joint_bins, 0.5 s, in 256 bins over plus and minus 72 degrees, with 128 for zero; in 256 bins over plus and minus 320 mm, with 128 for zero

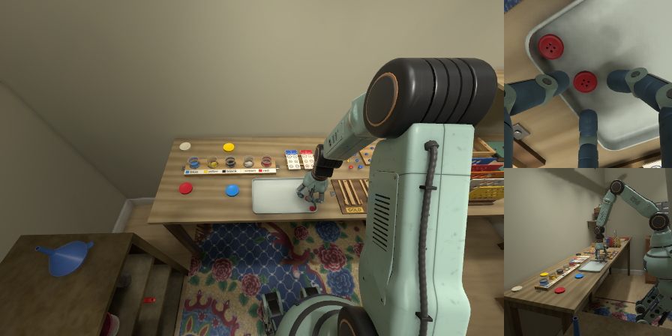R joints 11 34 115 5 23 -41, 414 -86 38, 1 0 -100, 90 43 1, 38, tips 0 -27 146, 24 14 146, -23 14 146. Torso joints 271. Base. Camera 48 201 734, 61 -7 -79, -12 -99 0

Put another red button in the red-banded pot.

126 132 127 116 124 142 51 128 129 128 127 127 128 130 127 128 128 128 128 128
